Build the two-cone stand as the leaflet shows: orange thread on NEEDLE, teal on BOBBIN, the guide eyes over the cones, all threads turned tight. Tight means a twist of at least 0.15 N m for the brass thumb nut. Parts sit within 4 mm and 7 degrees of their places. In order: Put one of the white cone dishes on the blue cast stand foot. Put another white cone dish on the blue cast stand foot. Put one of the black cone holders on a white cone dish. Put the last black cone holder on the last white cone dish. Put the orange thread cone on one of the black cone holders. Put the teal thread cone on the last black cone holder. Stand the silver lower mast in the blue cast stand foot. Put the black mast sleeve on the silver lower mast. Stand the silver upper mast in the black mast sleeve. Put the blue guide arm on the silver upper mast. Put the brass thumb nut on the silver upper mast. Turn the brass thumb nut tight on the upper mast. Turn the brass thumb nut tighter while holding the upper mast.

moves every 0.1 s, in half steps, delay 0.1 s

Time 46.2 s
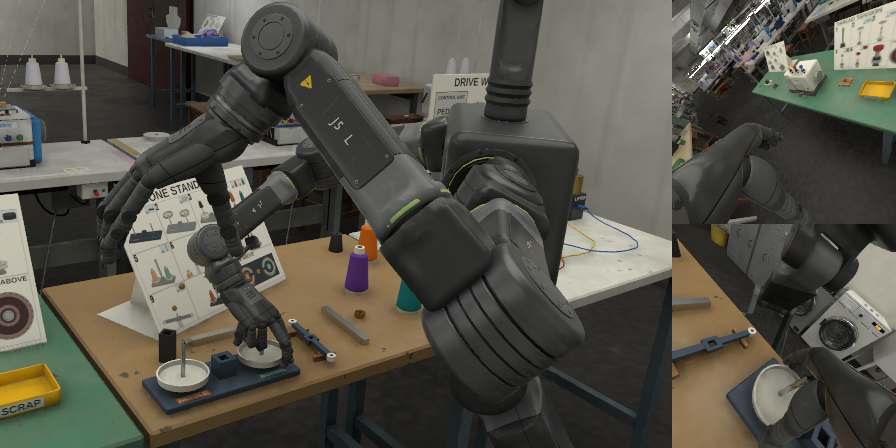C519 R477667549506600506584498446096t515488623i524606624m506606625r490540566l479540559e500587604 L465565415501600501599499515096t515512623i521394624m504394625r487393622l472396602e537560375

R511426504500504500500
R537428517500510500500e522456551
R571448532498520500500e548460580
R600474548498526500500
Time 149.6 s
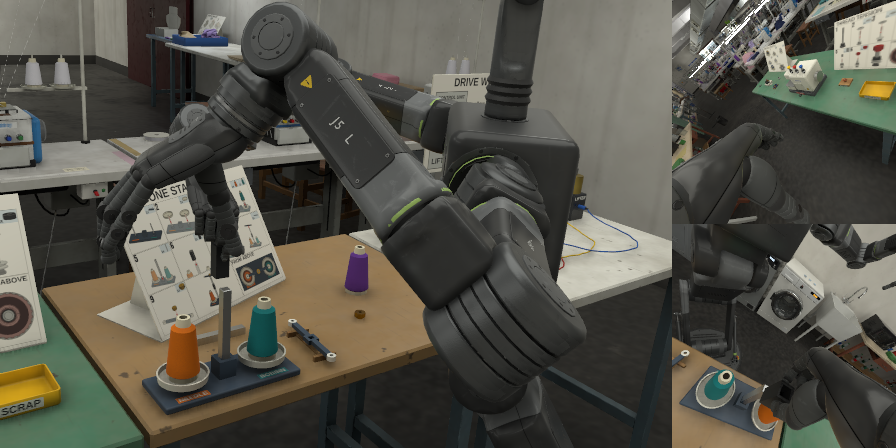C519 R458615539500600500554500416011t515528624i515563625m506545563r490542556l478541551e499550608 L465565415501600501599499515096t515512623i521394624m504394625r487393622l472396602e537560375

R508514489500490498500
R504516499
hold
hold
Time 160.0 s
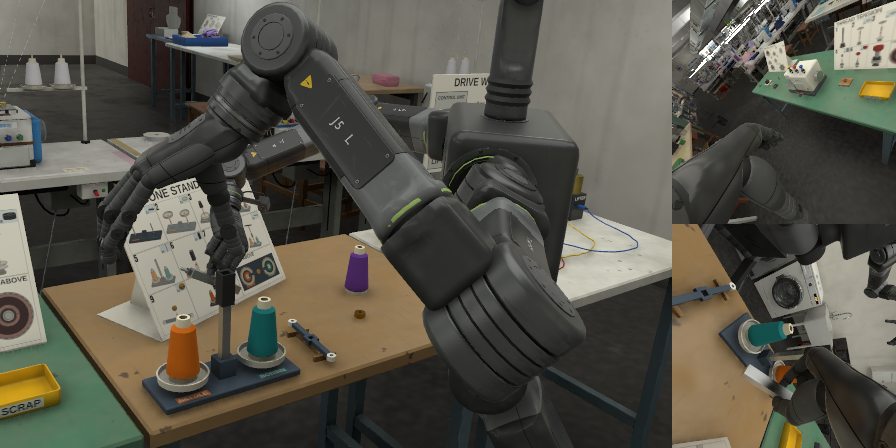C519 R451639567457585469560500420003t515534624i516560625m507545563r490543556l478542551e518571630 L465565415501600501599499515096t515512623i521394624m504394625r487393622l472396602e537560375

R507438477474500532500
R507440477475500534500
R509442476475500534500
R508444475475498534500
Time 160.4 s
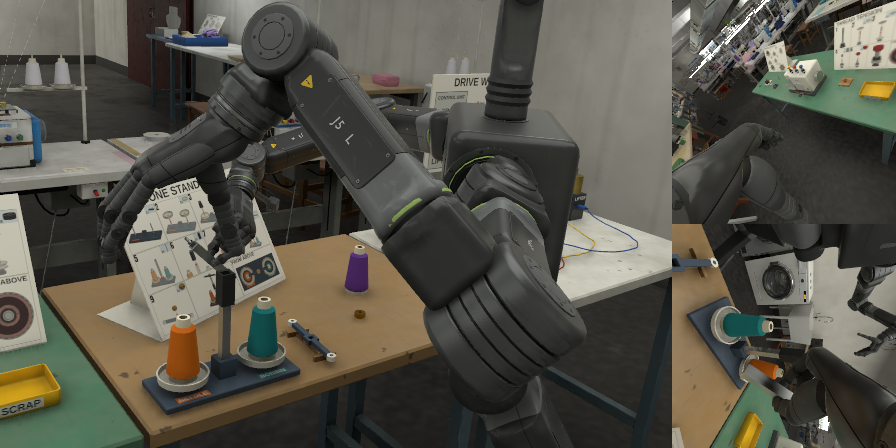C519 R451627562440567456559500420003t515534624i516559625m507545563r490543556l478542551e527572636 L465565415501600501599499515096t515512623i521394624m504394625r487393622l472396602e537560375

R510442472475498534500
R513444468475500534500
R517446463475500534500
R522450456475500534500
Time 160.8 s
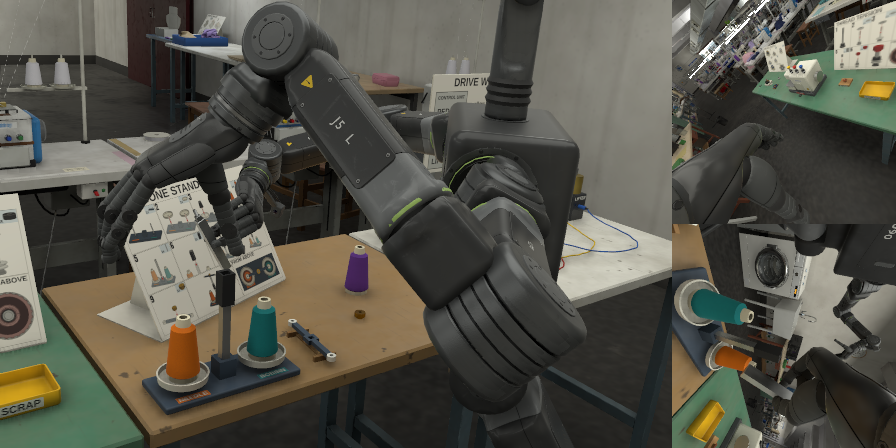C519 R453615556428545447559500420003t516534624i516559625m507545563r490543556l478542551e534575639 L465565415501600501599499515096t515512623i521394624m504394625r487393622l472396602e537560375

R525452452473498534500
R531456447475500534500
R532458445475500534500
R531472449478500530500
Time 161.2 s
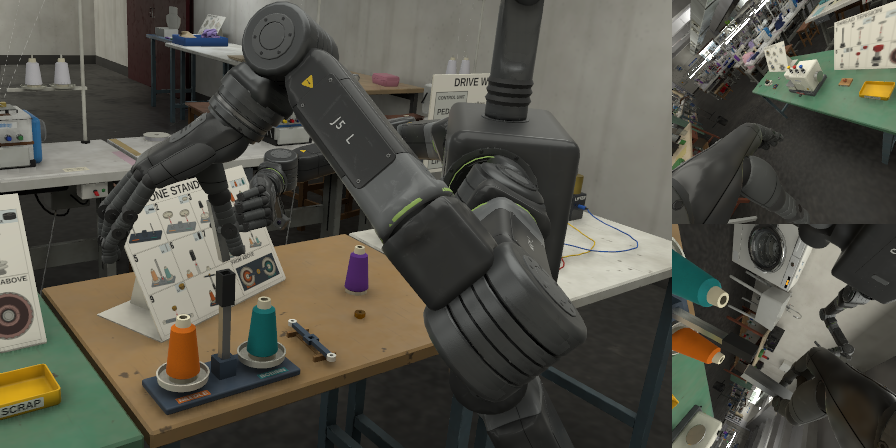C519 R457606546421519442560500420003t516534624i516560625m507545563r490543556l478542551e539581640 L465565415501600501599499515096t515512623i521394624m504394625r487393622l472396602e537560375

R524490456481498523500
R516508471488500516500
R508518485493500509500e503526492
R501516496497500505500
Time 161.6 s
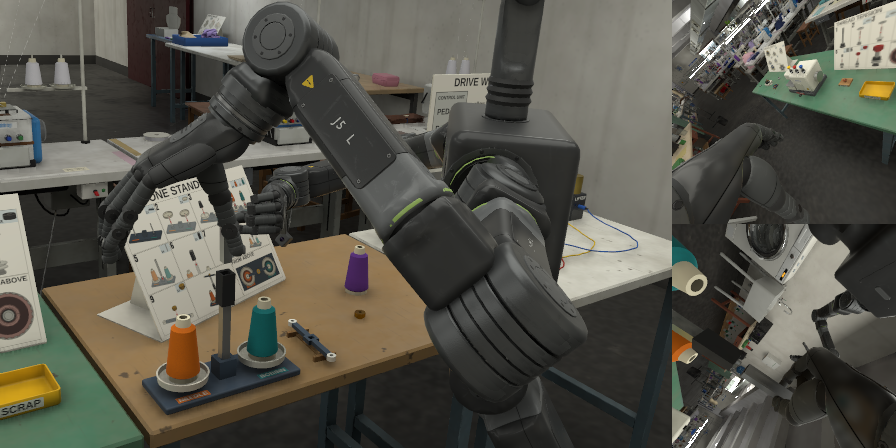C519 R461603538420502440560500420003t516534624i516560625m507545563r490543556l478542551e541590638 L465565415501600501599499515096t515512623i521394624m504394625r487393622l472396602e537560375

hold
R500502502
hold
hold
R500502502
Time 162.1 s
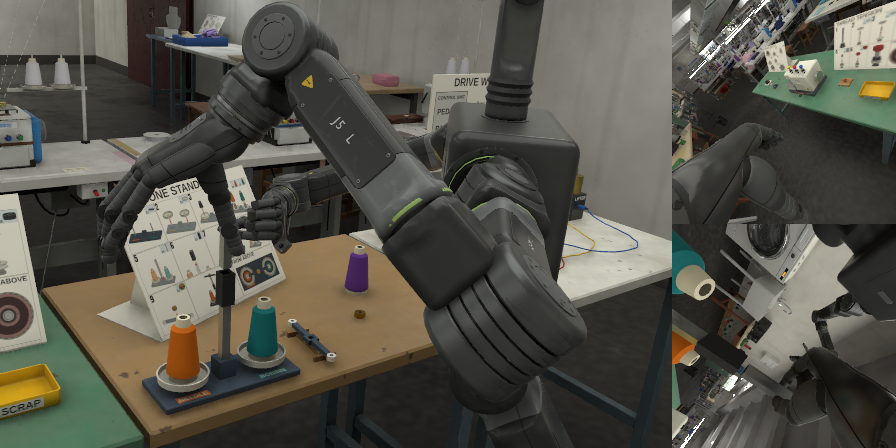C519 R462605538420500440560500420003t516534624i516560625m507545563r490543556l478542551e541592638 L465565415501600501599499515096t515512623i521394624m504394625r487393622l472396602e537560375

R502504502
R502508500
R502508500
R500510502
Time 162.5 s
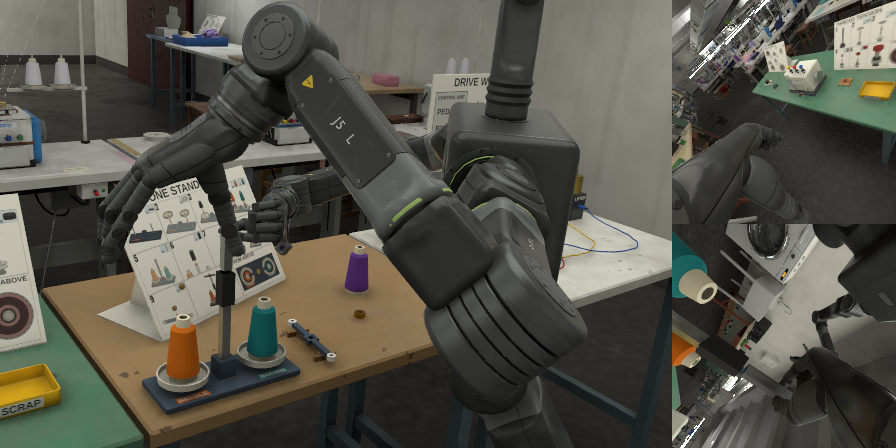C519 R462606538420500440560500420003t516534624i516560625m507545563r490543556l478542551e542593638 L465565415501600501599499515096t515512623i521394624m504394625r487393622l472396602e538560375

R500512502
R500512502
R500510500
hold
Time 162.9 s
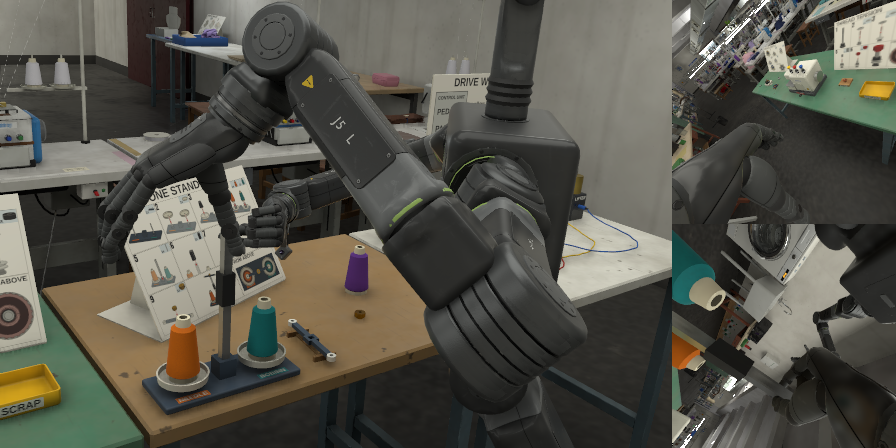C519 R462609538420500440560500420003t516534624i516560625m507545563r490543556l478542551e542594637 L465565415501600501599499515096t515512623i521394624m504394625r487393622l472396602e538560375

hold
hold
R500504502
R500510502
R500520502
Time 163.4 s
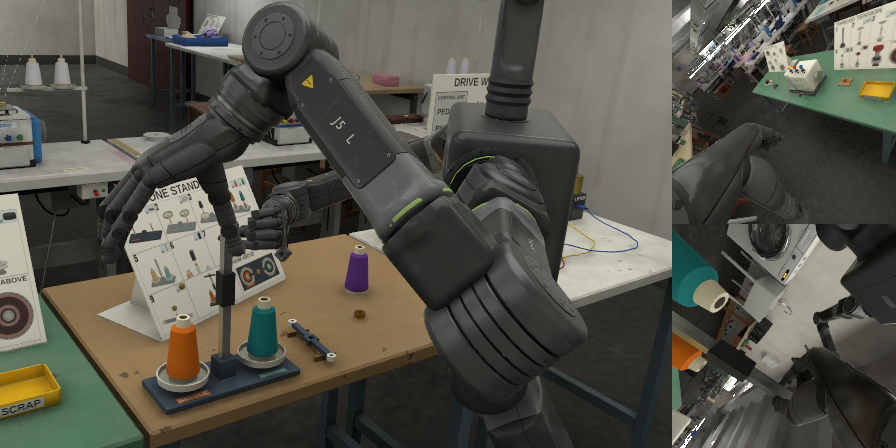C519 R462610538420500440560500420003t516534624i516560625m507545563r490543556l478542551e542594637 L465565415501600501599499515096t515512623i521394624m504394625r487393622l472396602e538560375

R500524502
R500524502
R500516502
hold
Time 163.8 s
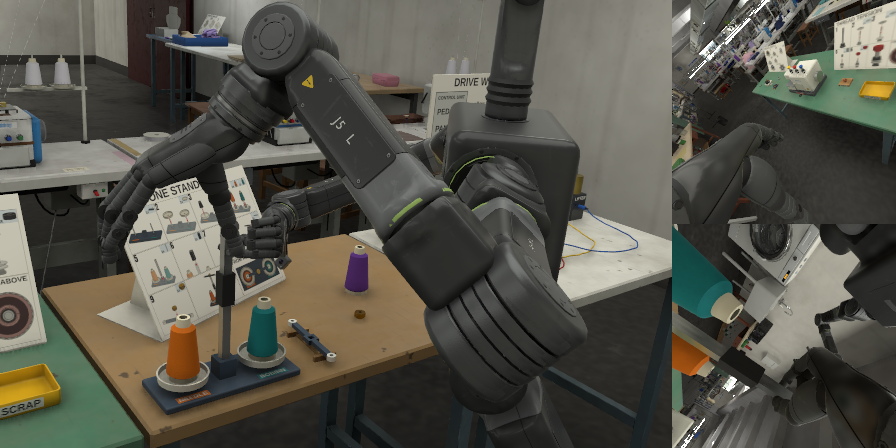C519 R462614538420500440560500420003t516534624i516560625m507545563r490543556l478542551e542597636 L465565415501600501599499515096t515512623i521394624m504394625r487393622l472396602e538560375

R500502502
R500502502500500498500
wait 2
Rt501508498i501493498
Rt501500500i500499500
Rt500499500i500501500
Rt500498500i500501500
Ri500502500
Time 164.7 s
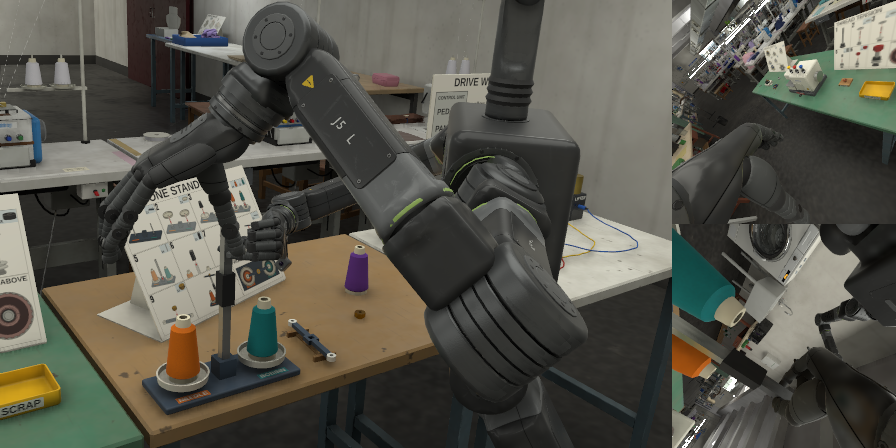C519 R462615538420500440560499420005t515532624i515561626m507545563r490543556l478542551e542597636 L465565415501600501599499515096t515512623i521394624m504394625r487393622l472396602e538560375

Rt501498500i500503500
Rt501492500i500508500m500499504r500498503l501498502
Rt500487500i499513500r500497504l500499503
Rt500485500i500514500m500499508r500498507l501498506
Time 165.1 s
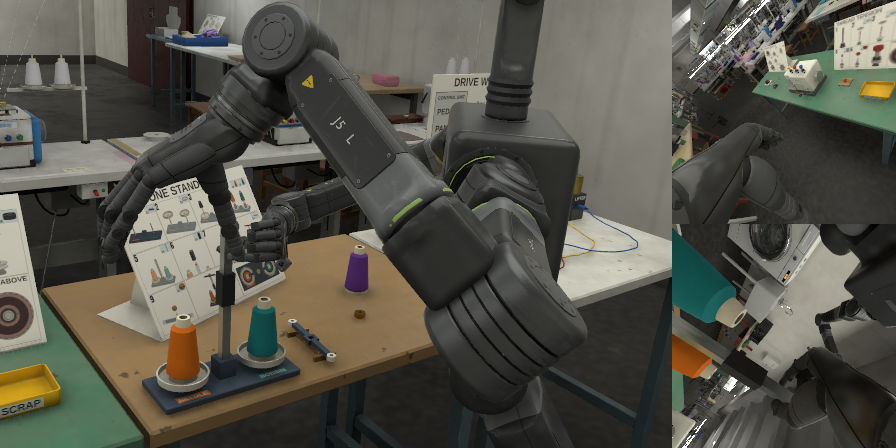C519 R462615538420501440560499420013t515527624i515567626m507544565r490542557l478541552e542597636 L465565415501600501599499515096t515512623i521394624m504394625r487393622l472396602e538560375

Ri500510500m500499507l500499504
Rm499500506r500499503
Rr500500502l500500502
Rr500500502
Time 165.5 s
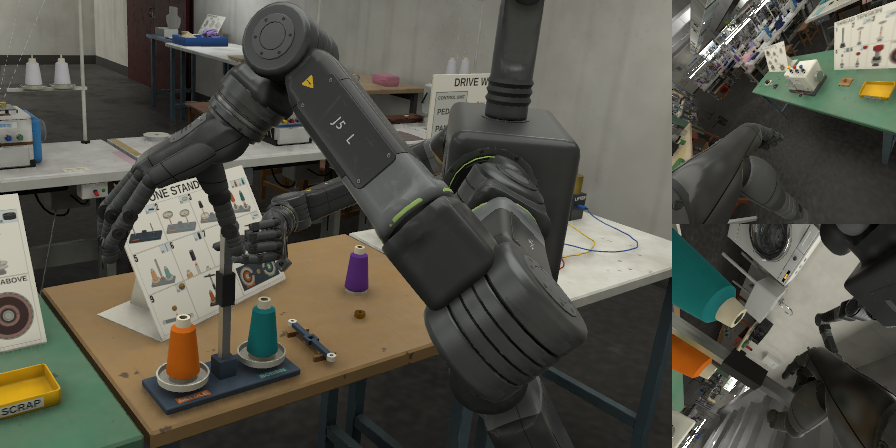C519 R462615538420500440560499420031t515515624i515579626m506543573r490540563l478540557e542597636 L465565415501600501599499515096t515512623i521394624m504394625r487393622l472396602e538560375

Rm500500501r500500502
Rr500500502l501500501
hold
R509498509
R525498521l500499501
R541500534502496498500
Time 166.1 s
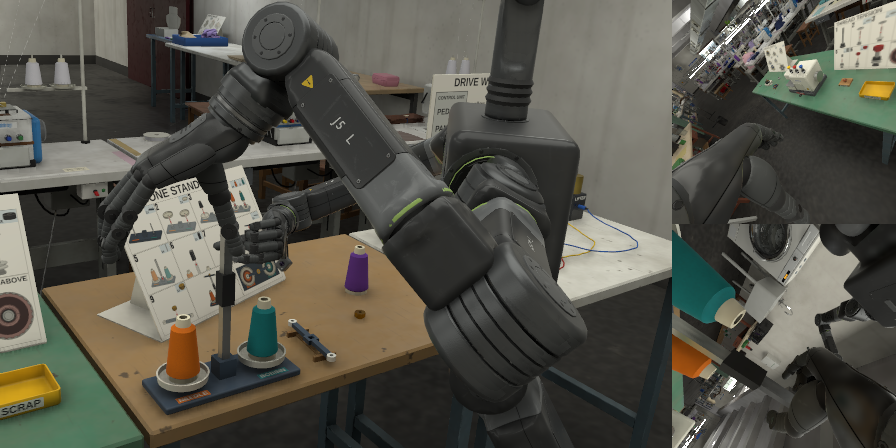C519 R463615538420500440560499420032t515514624i515579626m506543574r490540566l479540559e543597636 L465565415501600501599499515096t515512623i521394624m504394625r487393622l472396602e538560375

R551502543505488493500
R547508544510480488500
R537520543514472484500
R524530539517468481500
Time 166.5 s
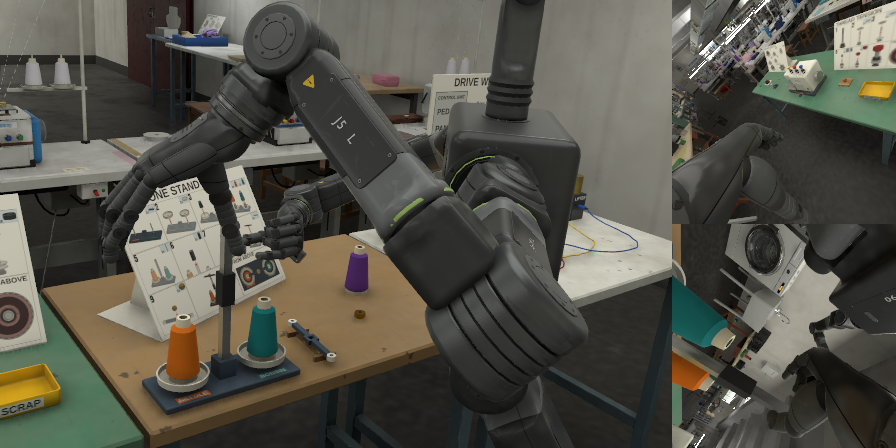C519 R472616546425507434566500425032t515514624i515579626m506543574r490540566l479539560e549591640 L465565415500600501599499515096t515512623i521394624m504394625r487393622l472396602e537560375

R515536534519466481500
R514538528523466480500
R514538526524466482500
R516534526524466484500
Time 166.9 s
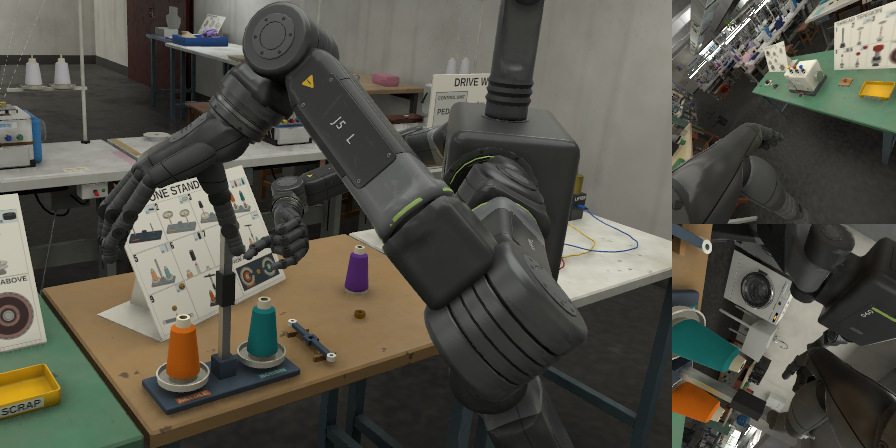C519 R476623551443525421581500441032t515514624i515579626m506543574r490540566l479539560e546587641 L465565415501600500599499515096t515512623i521394624m504394625r487393622l472396602e538560375

R516532526524466484500
R518532526526466486500
R516530524527466488500
R517528522527466490500
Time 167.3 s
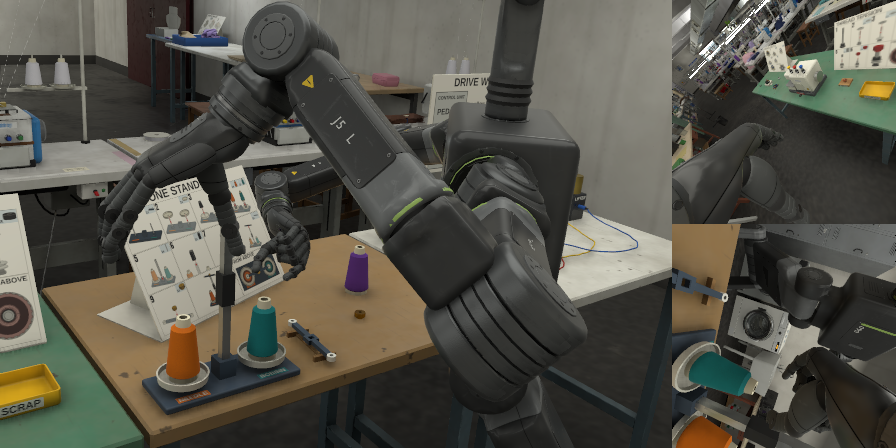C519 R480630556464542416592500461032t515514624i515579626m506543574r490540566l479539560e539586639 L465565415501600500599499515096t515512623i521394624m504394625r487393622l472396602e538560375

R517528522527466492500
R518528524527466492500
R518528524527466494500
R520528523528466496500
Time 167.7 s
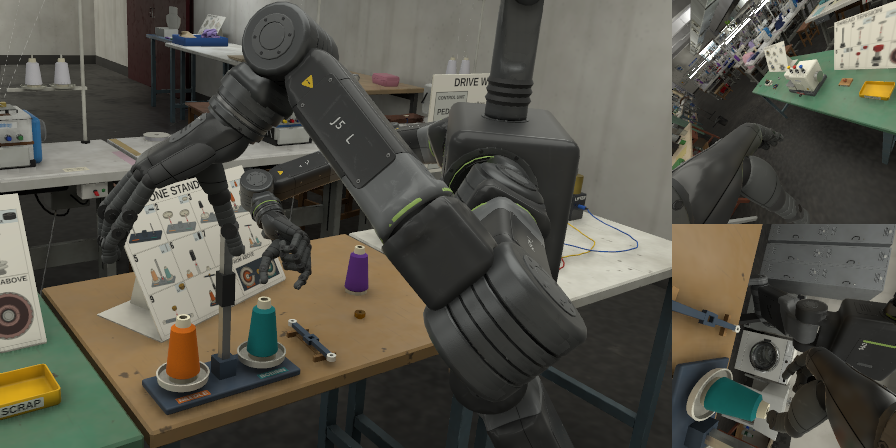C519 R484637560485557419598500482032t515514624i515579626m506543574r490540566l479539560e531585636 L465565415501600500599499515096t515512623i521394624m504394625r487393622l472396602e538560375

R521528521528466498500e465488483
R521528521528466500500e465486483
R519528521529466502500
R521530521529466502500
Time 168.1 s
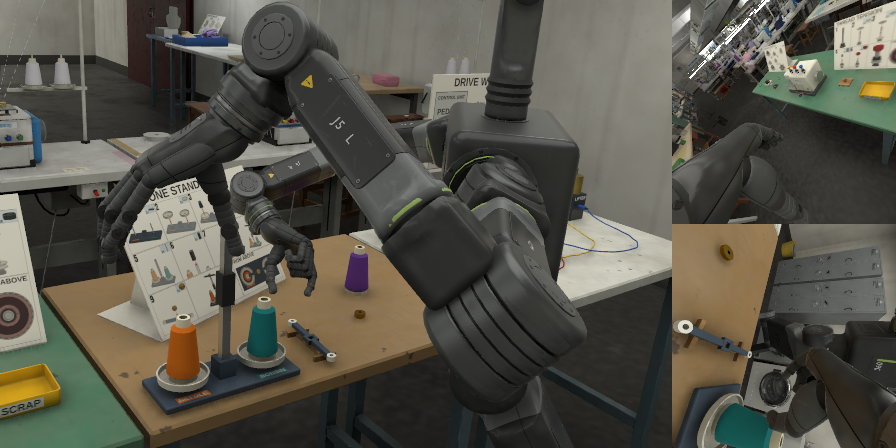C519 R489643565503571430600500504032t515514624i515579626m506543574r490540566l479539560e525583632 L465565415501600500599499515096t515512623i521394624m504394625r487393622l472396602e537560375

R524530523529468504500
R524530523529468504500
R524532523527466506500
R523536521525466508500
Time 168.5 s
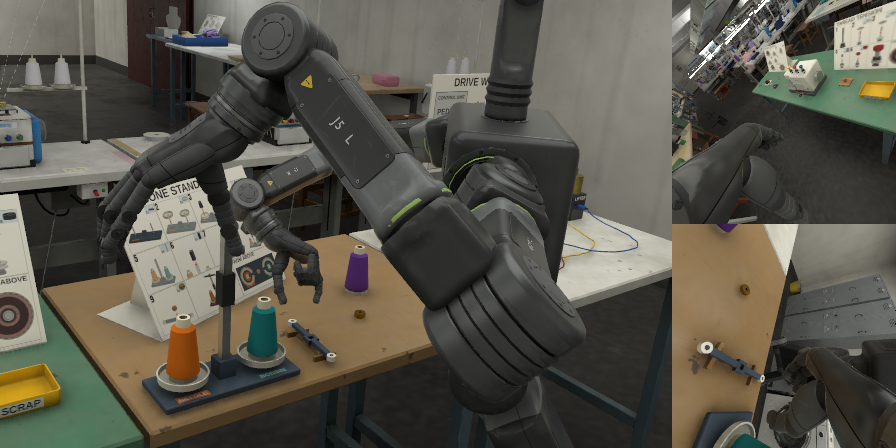C519 R493649570514583446597500525032t515514624i515579626m506543574r490540566l479539560e520582629 L465565415501600501599499515096t515512623i521394624m504394625r487393622l472396602e537560375

R525542521526466510500
R521542519524468511500
R518538513522472509500
R512534510515480508500
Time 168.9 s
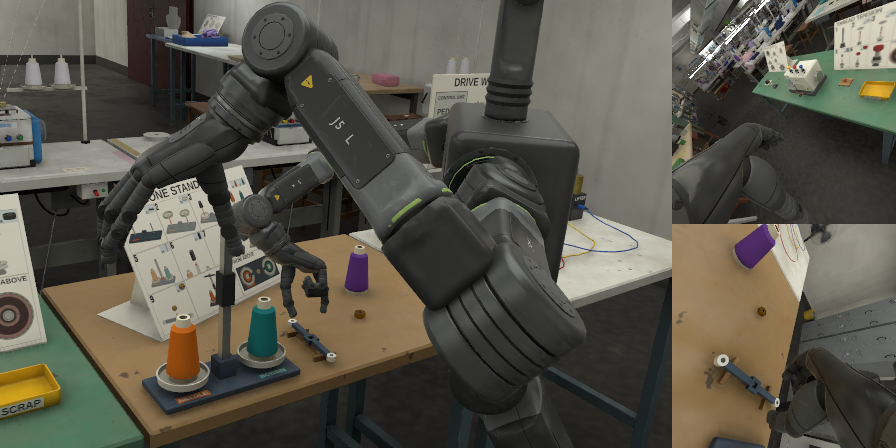C519 R497657574519591463589500546032t515514624i515579626m506543574r490540566l479539560e517583627 L465565415501600501599499515096t515512623i521394624m504394625r487393622l472396602e537560375

R507530505511488506500
R505522505505494503500
R502512502
hold
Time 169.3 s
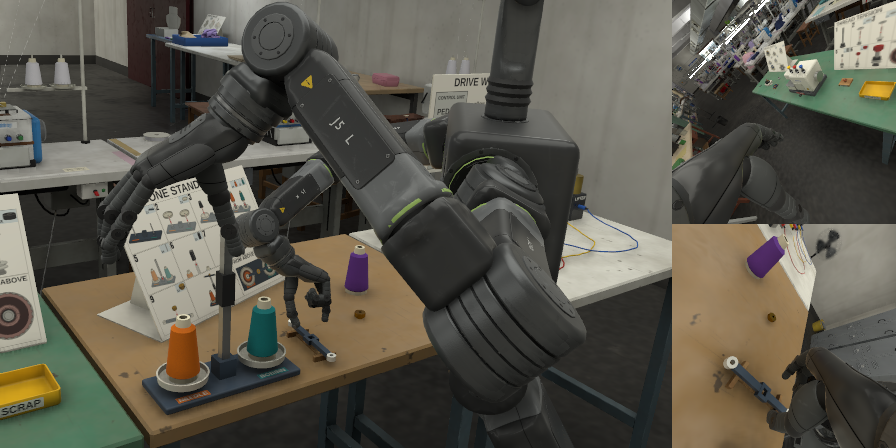C519 R499663575518594471585500553032t515514624i515579626m506543574r490540566l479539560e515585625 L465565415501600501599499515096t515512623i521394624m504394625r487393622l472396602e537560375

hold
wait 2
R502518502502500502500t500501500i500499500
R504538501t500506499i500494499m500500499r500500499l500500499
R504548501t500502500i500498500m501500500r500500499l500501500
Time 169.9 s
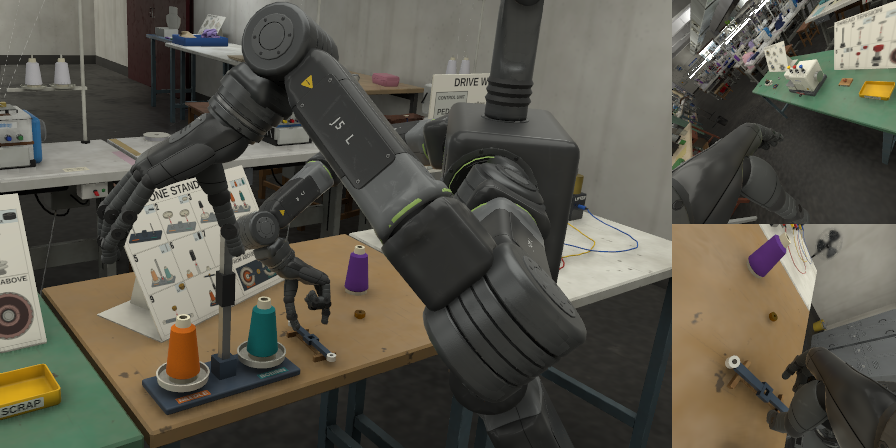C519 R499665575518594471585500553031t515515624i515579626m506543574r490540566l479539560e515585624 L465565415501600501599499515096t515512623i521394624m504394625r487393622l472396602e537560375

R502542502t500503500i500497500m501500500
R500528502t500508499i500493499m500500499r500500498l501500499
R502518502t500501500i500498500m499500500r500500501l501500500
Ri500501500r500500501
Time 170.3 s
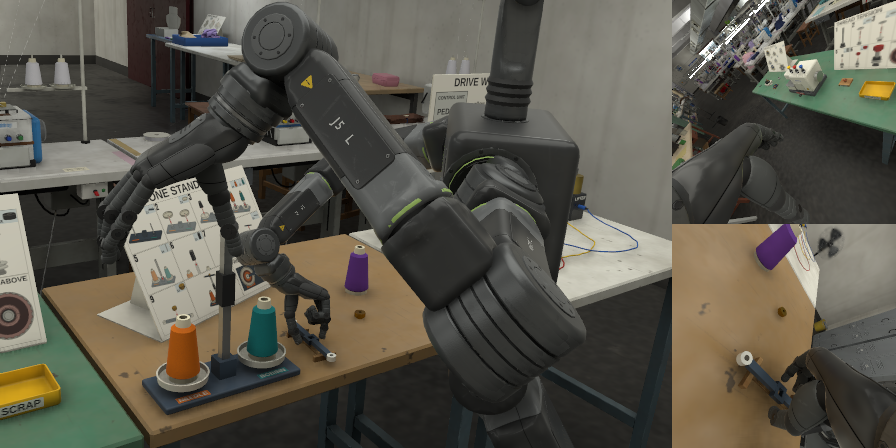C519 R499672575518594471585500553021t515521624i515572625m506543573r490540565l479539559e515589622 L465565415501600501599499515096t515512623i521394624m504394625r487393622l472396602e537560375

Rm500500501l500500501
R500500502
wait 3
Rt500503500i500498500
Rt500505500i500496500
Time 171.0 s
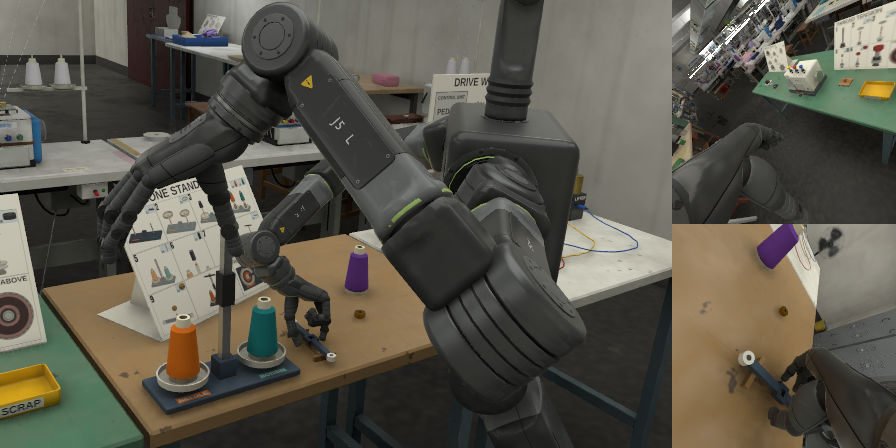C519 R499673575518594472585500553026t515518624i515575625m506543574r490540566l479539560e515590622 L465565415501600501599499515096t515512623i521394624m504394625r487393622l472396602e537560375

Rt500505500i500496500
Rt500504500i500496500
Rt500503500i500496500
Rt500503500i500496500
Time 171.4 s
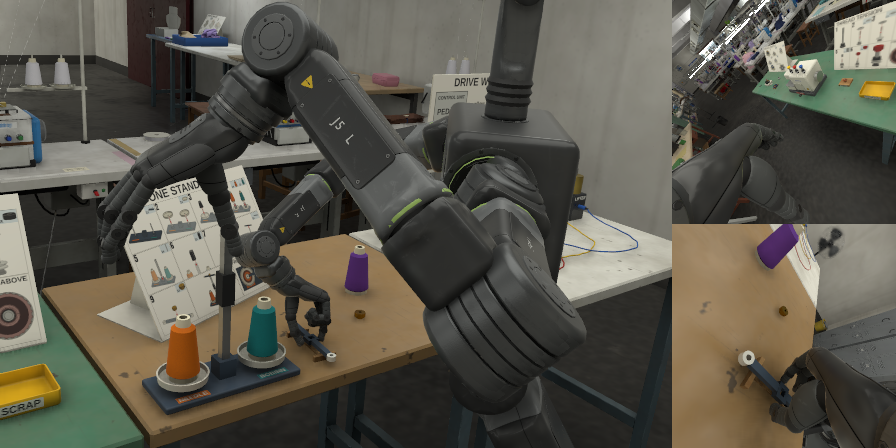C519 R499673575518594472585500553018t515524624i515570625m506543574r490540566l479539560e515590622 L465565415501600501599499515096t515512623i521394624m504394625r487393622l472396602e537560375

Rt500503500i500496500
Rt500503500i500495500
Rt500503500i500495500
Rt500504500i500495500
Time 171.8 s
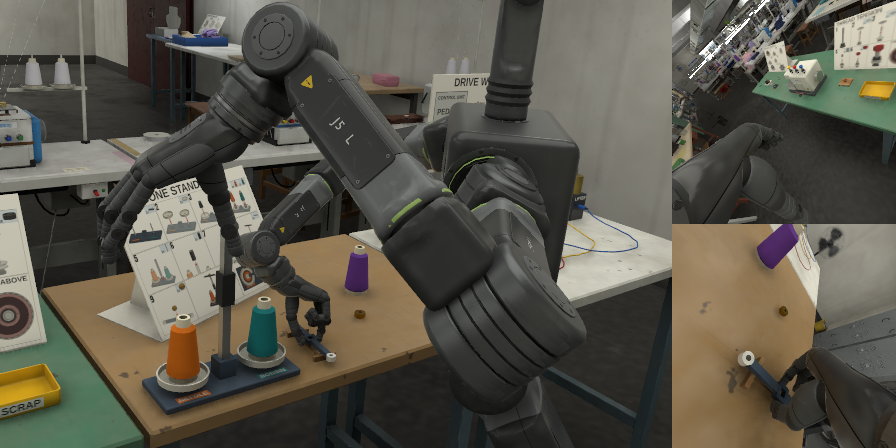C519 R499673575518594472585500553012t515527624i516565626m506543574r490540566l479539560e515590622 L465565415501600501599499515096t515512623i521394624m504394625r487393622l472396602e537560375

Rt499500500i500499500
Rt500505499i500494498m500500499r500500499l500500499
Rt501511497i502488496m500500497r500500497l500500497
Rt501516496i502485495l501500497
Rm500500497r500500497
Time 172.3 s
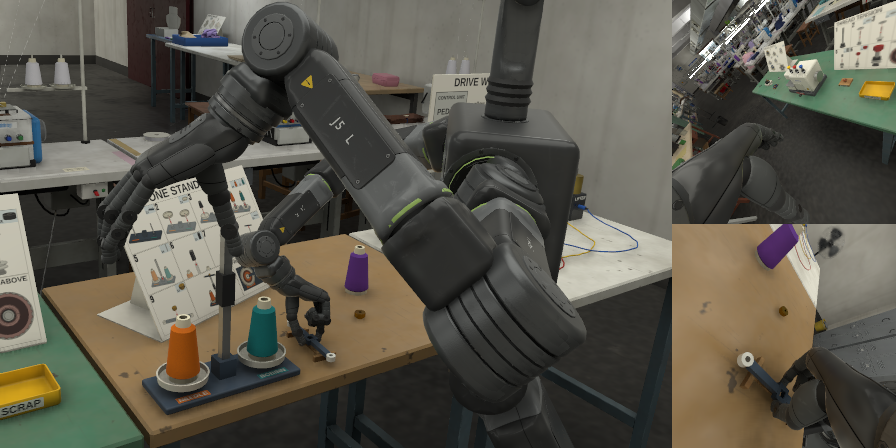C519 R499673575518594472585500553010t515528624i515563625m506543573r490540565l479539559e515590622 L465565415501600501599499515096t515512623i521394624m504394625r487393622l472396602e537560375

Rt501516495i502485495m500500497r500500497l501501498
Rm500500497l501500498
Rm500500497r500500497l500500498
Rm500500497r500500497l500500498
hold
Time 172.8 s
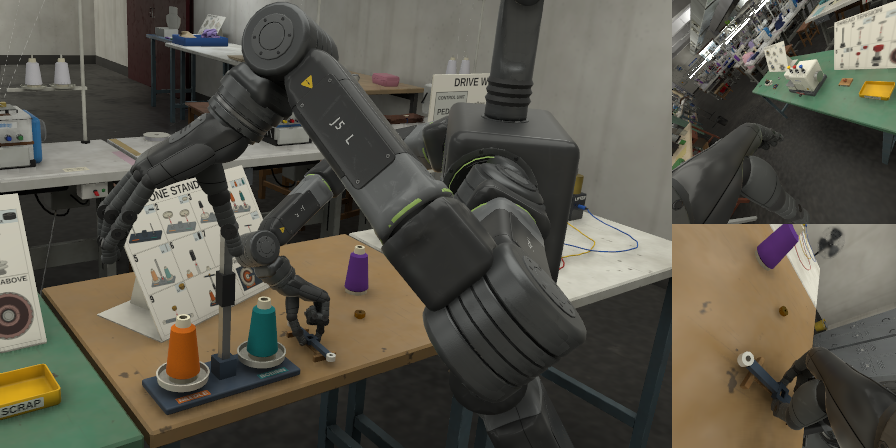C519 R499673575518594472585500553009t515529624i515563625m506544568r490540561l479540555e515590622 L465565415501600501599499515096t515512623i521394624m504394625r487393622l472396602e537560375

R500486502m500500497r500501498l500501498
R500466502
R498440498500504500500
R495420491500514500500m500501498r500501498l500501499
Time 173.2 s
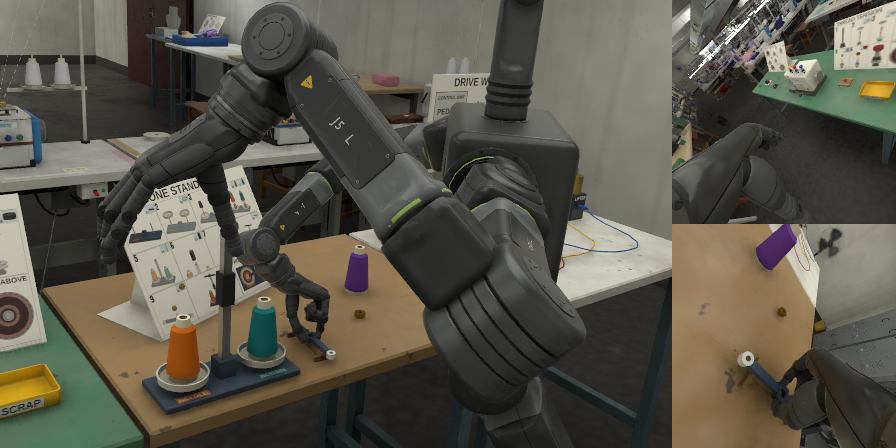C519 R499670575517594472585500553009t515529624i515563625m507544565r490541558l479540553e515589623 L465565415501600501599499515096t515512623i521394624m504394625r487393622l472396602e537560375

R487404482500528500500e503456518
R482394472500538498500e500450516
R477390467498542498500r499502499l500501499e502456514
R477392465498542500500e504464512
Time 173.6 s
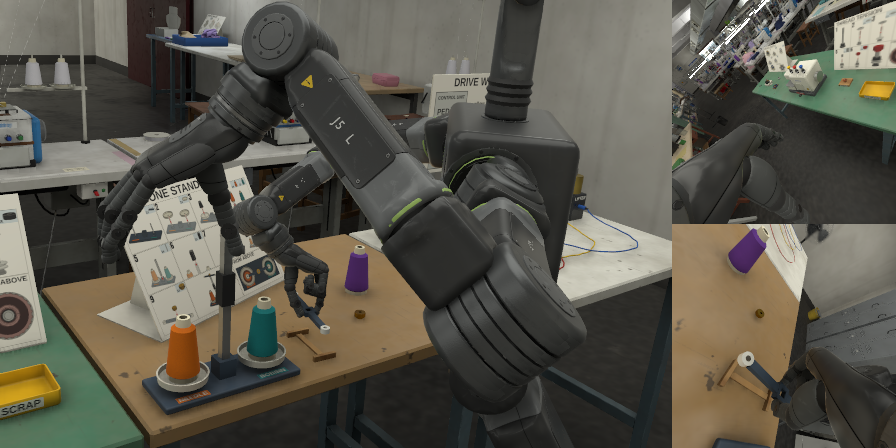C519 R497654572513594470592500539009t515529624i515563625m507545563r490541556l478541552e516581626 L465565415501600501599499515096t515512623i521394624m504394625r487393622l472396602e537560375

R475396465498544500500e504462512
R477402467500544500500
R477404467500546498500
R477406467500544500500
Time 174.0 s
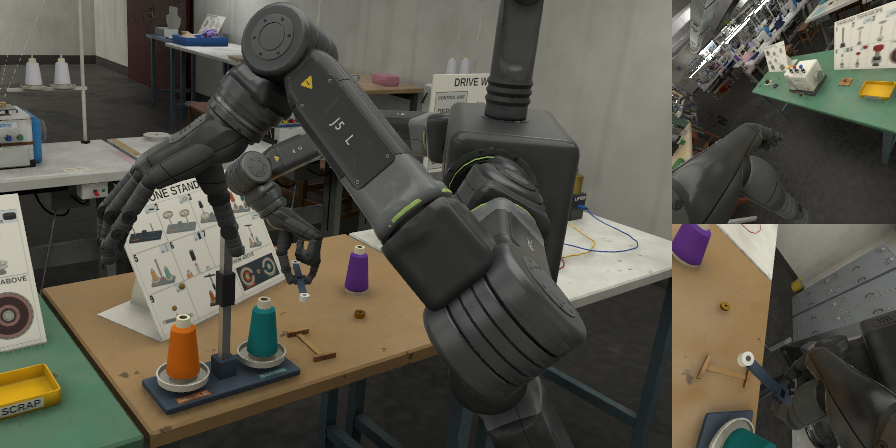C519 R492634565504594467599500512009t515529624i515563625m507545563r490543556l478542551e516573628 L465565415501600501599499515096t515512623i521394624m504394625r487393622l472396602e537561375

R475406465498544500500
R477410465498544500500
R477410467498544500500
R477410467498544500500
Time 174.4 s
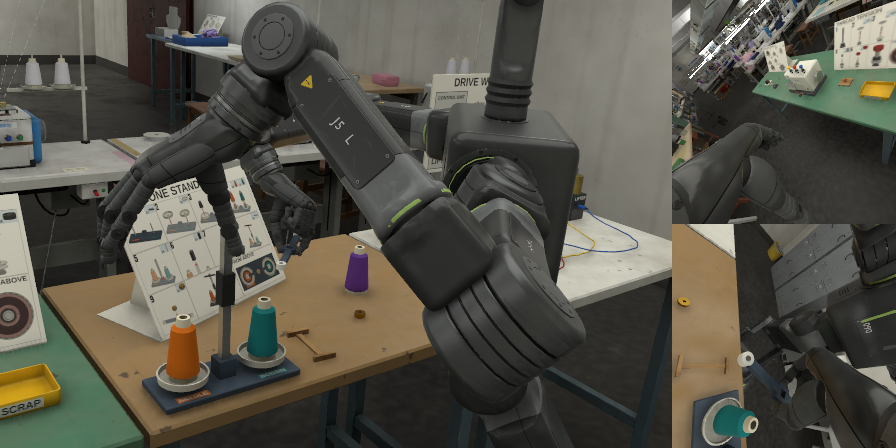C519 R487617558494594467599500483009t515529624i515563625m507545563r490543556l478542551e516567629 L465565415501600501599499515096t515512623i521394624m504394625r487393622l472396602e537560375

R475408465498544500500
R472408464498544500500
R468408462500544500500
R460408459500544500500e488452486
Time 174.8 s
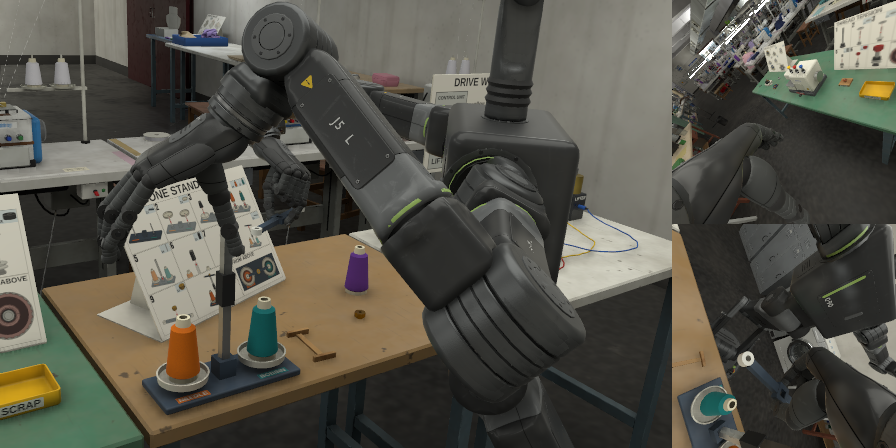C519 R481600551485594470589500455009t515529624i515563625m507545563r490543556l478542551e516560629 L465565415501600501599499515096t515512623i521394624m504394625r487393622l472396602e537560375

R447420455500544500500e480450477
R428440450498544500500
R422474453498540500500
R430510464500534500500
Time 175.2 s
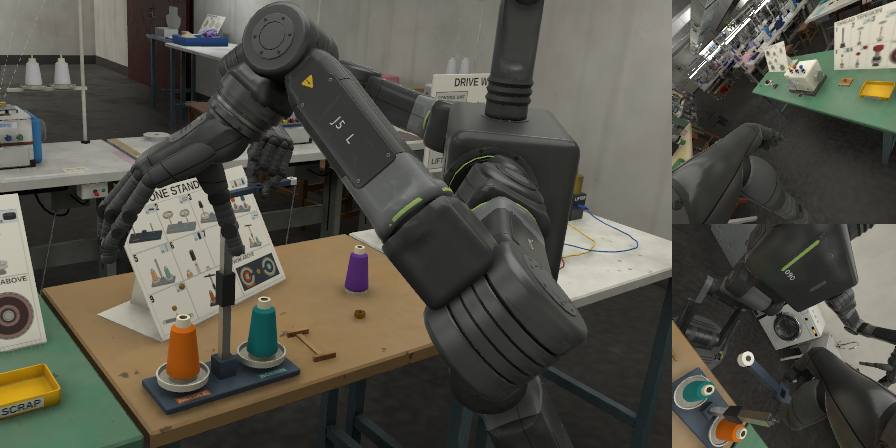C519 R471585542477594476573500432009t515529624i515563625m507545563r490543556l478542551e512551624 L465565415501600500599499515096t515512623i521394624m504394625r487393622l472396602e538560375

R452534479500524502500
R475538492500514502500
R492528501
R500514502
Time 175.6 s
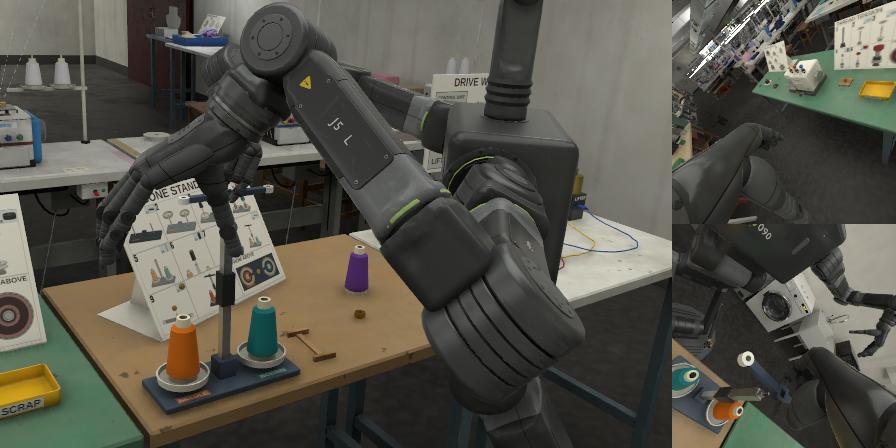C519 R461588537473594480560500420009t515529624i515563625m507545563r490543556l478542551e508551620 L465565415501600501599499515096t515512623i521394624m504394625r487393622l472396602e537560375

hold
hold
hold
hold
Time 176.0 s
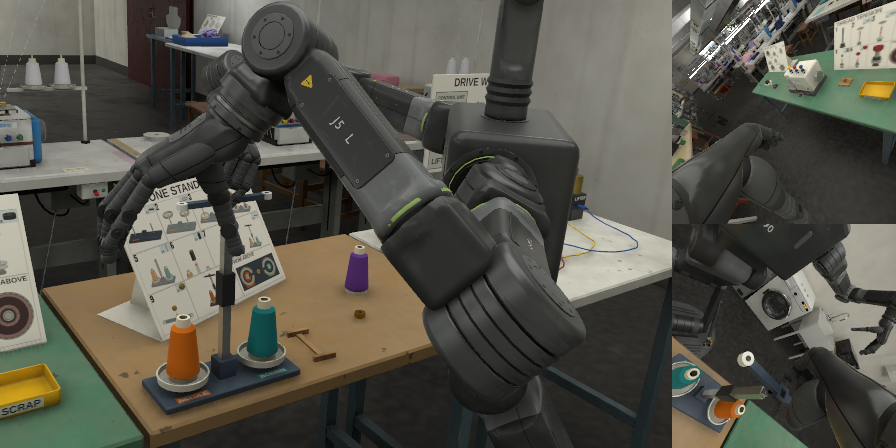C519 R460590537473594480559500420009t515529624i515563625m507545563r490543556l478542551e507552620 L465565415501600501599499515096t515512623i521394624m504394625r487393622l472396602e537560375

hold
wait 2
R505502503
R507506503498502498500
R507508503
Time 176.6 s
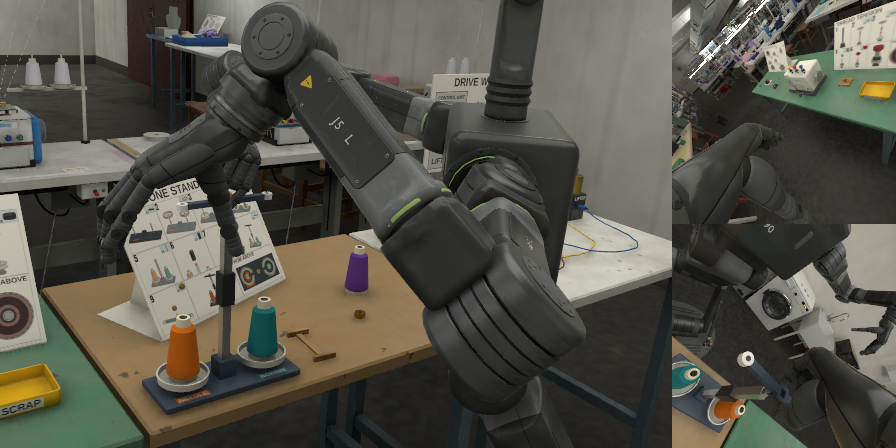C519 R461591537473594480560500420009t515529624i515563625m507545563r490543556l478542551e508552620 L465565415501600501599499515096t515512623i521394624m504394625r487393622l472396602e537560375

R505506503
R503506504
R501506504
R500506502
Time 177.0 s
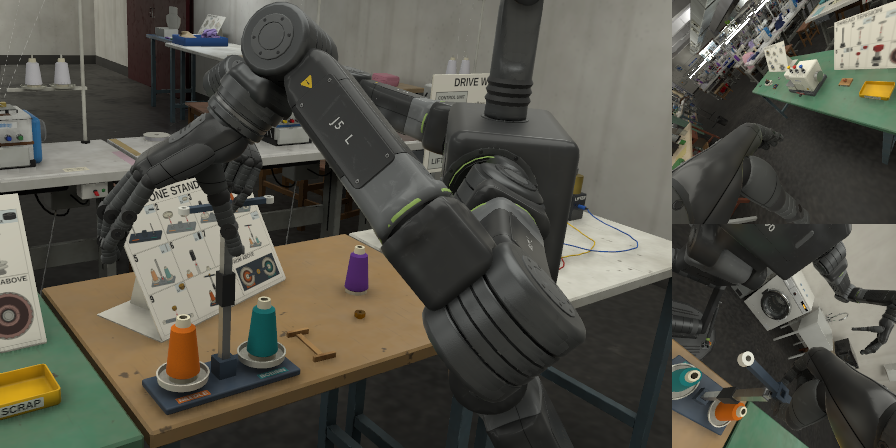C519 R461592537474594480559499419009t515529624i515563625m507545563r490543556l478542551e508554621 L465565415501600501599499515096t515512623i521394624m504394625r487393622l472396602e537560375

R500508502
R502510502
R502512502
R502510502
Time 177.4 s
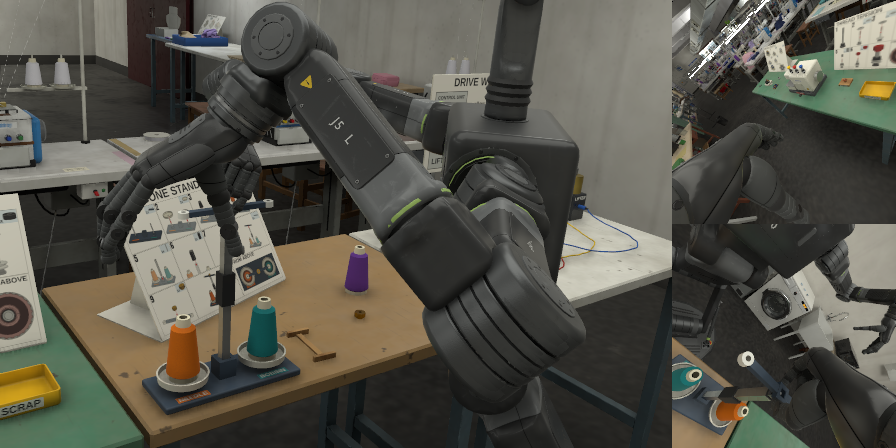C519 R461594537474594480559499419009t515529624i515563625m507545563r490543556l478542551e508554621 L465565415501600501599499515096t515512623i521394624m504394625r487393622l472396602e537560375

R502508502
R502506502
R502506502
R502506502
